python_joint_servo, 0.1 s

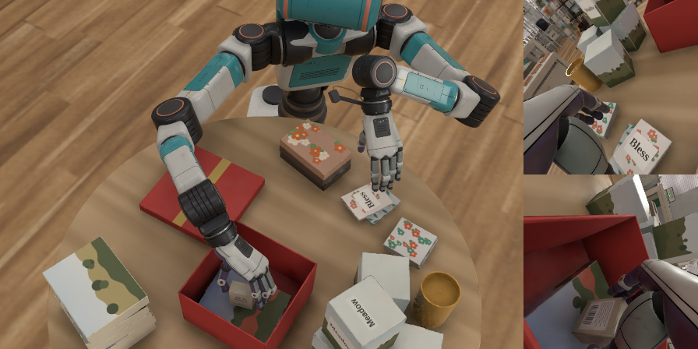R joints 113 47 -71 56 96 -70 -60, 776 -356 78, 37 -21 -91, 50 87 0, 66, tips 15 7 122, 21 88 123, 4 88 123, -12 88 120, -28 89 104. L joints 111 16 -60 107 62 -115 75, 558 -23 121, 0 0 -100, -100 0 0, 93, tips 15 10 122, 21 -103 119, 4 -105 123, -13 -106 119, -28 -102 98. Torso joints 129. Camera 1308 -457 1204, -58 14 -80, 22 97 1
right.servo_j([1.966, 0.819, -1.241, 0.986, 1.682, -1.220, -1.055])
right.gripper.move(0.066)
right.move_thumb(0.015, 0.007, 0.122)
right.move_index(0.021, 0.088, 0.123)
right.move_middle(0.004, 0.088, 0.123)
right.move_ring(-0.012, 0.088, 0.120)
right.move_little(-0.028, 0.089, 0.104)
left.servo_j([1.937, 0.287, -1.040, 1.867, 1.082, -2.014, 1.315])
left.gripper.move(0.093)
left.move_thumb(0.015, 0.010, 0.122)
left.move_index(0.021, -0.103, 0.119)
left.move_middle(0.004, -0.105, 0.123)
left.move_ring(-0.013, -0.106, 0.119)
left.move_little(-0.028, -0.102, 0.098)
torso.move(0.129)

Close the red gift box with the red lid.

right.servo_j([1.966, 0.817, -1.241, 0.985, 1.682, -1.220, -1.055])
right.move_thumb(0.015, 0.006, 0.122)
right.move_middle(0.004, 0.089, 0.123)
right.move_ring(-0.012, 0.089, 0.120)
